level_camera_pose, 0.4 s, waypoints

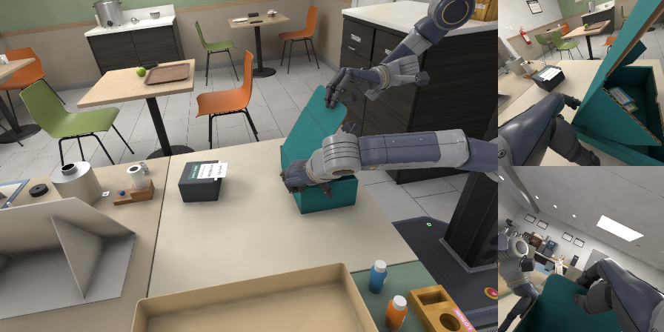R 182 312 689, -71 61 -36, -62 -78 -9, 1, tips 15 37 125, 24 54 126, 6 53 125, -10 40 66, -22 39 59. L 107 499 601, 22 93 28, 78 1 -62, 96, tips 15 10 123, 24 -105 125, 7 -105 125, -10 -40 66, -21 -39 60. Base. Camera 1363, -6 57 82, 99 11 0
R546578422429561464438422491001t500500500i500500500m500500500r500500500l500500500 L527625400522593528578501438096t500500500i500500500m500500500r500500500l500500500 B500500500

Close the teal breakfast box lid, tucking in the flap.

R548580423415536462463407495000t501515495i498494496m499492497r500501495l501501497 Lt500499501
